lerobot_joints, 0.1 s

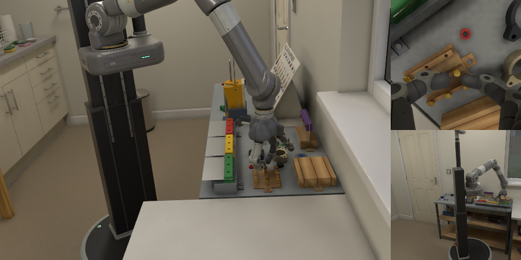R joints -34 68 -6 79 1 40 -103, 595 310 806, -2 1 -100, -43 90 1, 16, tips 0 -20 158, 30 124 157, 0 19 160, -30 124 157. Torso joints 897. Base. Camera 1583 -362 1457, -84 37 -39, 44 89 -10
{"j1.pos": -33.7, "j2.pos": 68.2, "j3.pos": -5.9, "j4.pos": 79.0, "j5.pos": 1.1, "j6.pos": 39.6, "j7.pos": -103.4, "grip.pos": 10, "thumb_x.pos": 0.0, "thumb_y.pos": -20.5, "thumb_z.pos": 157.7, "index_x.pos": 30.3, "index_y.pos": 124.4, "index_z.pos": 157.3, "middle_x.pos": 0.0, "middle_y.pos": 18.6, "middle_z.pos": 160.4, "ring_x.pos": -30.3, "ring_y.pos": 124.3, "ring_z.pos": 157.0, "t1.pos": 896.6, "forward.pos": 0.0, "left.pos": 0.0, "turn_left.pos": 0.0}

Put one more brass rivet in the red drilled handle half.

{"j1.pos": -33.1, "j2.pos": 69.1, "j3.pos": -5.2, "j4.pos": 78.9, "j5.pos": 1.5, "j6.pos": 37.6, "j7.pos": -103.4, "grip.pos": 10, "thumb_x.pos": 0.0, "thumb_y.pos": -20.3, "thumb_z.pos": 157.7, "index_x.pos": 30.3, "index_y.pos": 123.8, "index_z.pos": 157.4, "middle_x.pos": 0.0, "middle_y.pos": 18.9, "middle_z.pos": 160.1, "ring_x.pos": -30.3, "ring_y.pos": 124.1, "ring_z.pos": 157.3, "t1.pos": 896.7, "forward.pos": 0.0, "left.pos": 0.0, "turn_left.pos": 0.0}
